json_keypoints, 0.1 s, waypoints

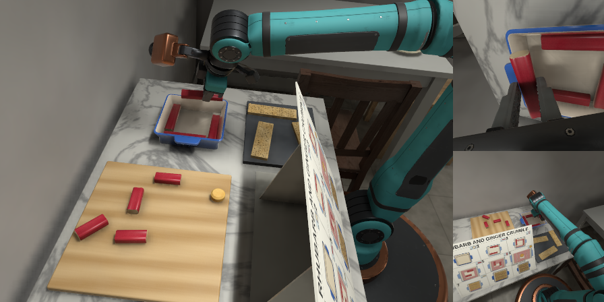R 590 -59 95, 26 -36 -90, -12 91 -40, 23. Base. Camera 466 681 606, 5 -72 -69, -99 -15 7
{"arm": {"points": [558.6, -15.8, 202.5, 592.4, -78.5, 103.6, 587.3, -39.8, 86.5]}, "base": [0.0, 0.0, 0.000]}

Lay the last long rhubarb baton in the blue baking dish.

{"arm": {"points": [565.6, -20.0, 185.2, 595.0, -84.5, 86.6, 592.6, -50.5, 70.8]}, "base": [0.6, 0.1, 0.000]}
